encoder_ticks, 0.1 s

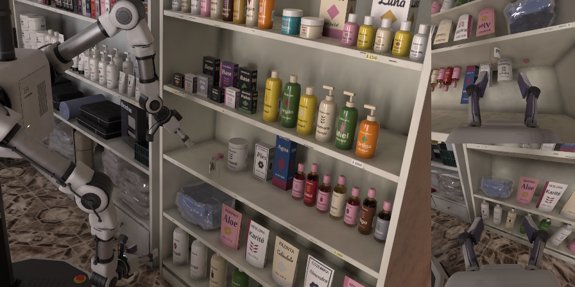R joints 57 -7 61 121 -81 -14, 465 16 512, 41 90 -12, 91 -39 15, 78. L joints 129 -7 123 38 33 -4, 571 295 824, 55 35 -76, -50 87 4, 60. Torso joints 572. Camera 756 -1383 1508, -4 92 -38, 100 6 4
2694,1968,2737,3424,1122,1891,78,3520,1970,3442,2485,2424,2003,60,572

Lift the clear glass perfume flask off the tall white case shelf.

2631,1923,2717,3476,1116,1841,78,3416,2029,3418,2306,2603,2043,59,572
